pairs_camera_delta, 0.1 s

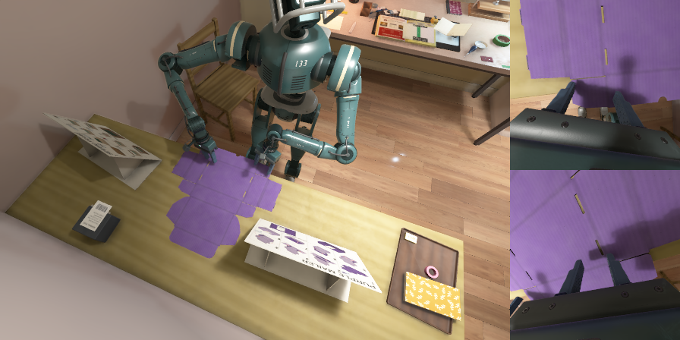R -218 -57 1127, 15 65 75, -79 -37 48, 43. L 36 -13 1098, -22 68 70, -77 -57 31, 70. Base. Camera 1007, -2 -45 -89

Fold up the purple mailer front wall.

R: position x=+33 y=+40 z=-22 rotation rx=+2.8 ry=+13.6 rz=+4.2 grip=-40 | L: position x=-14 y=-15 z=+7 rotation rx=-6.7 ry=+6.9 rz=+12.3 | base forward=+0 left=+0 turn_left=+0.0
